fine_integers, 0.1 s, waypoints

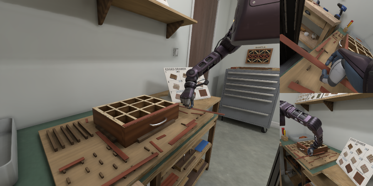R 267 -236 66, -17 2 -99, 10 99 0, 7, tips 15 24 91, 15 50 92, 5 37 56, -8 34 51, -18 34 46. Base. Camera 106 458 322, 57 -78 -25, -81 -59 0
26723,-23625,6614,-1492,-29662,-123,668,1459,2435,9115,1494,5030,9229,545,3696,5590,-845,3359,5074,-1791,3364,4552,0,0,0

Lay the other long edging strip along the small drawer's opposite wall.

26747,-23678,7093,-1689,-29637,-207,0,1437,2996,8782,1597,4414,8923,545,3696,5390,-845,3459,4875,-1791,3464,4352,0,1,0
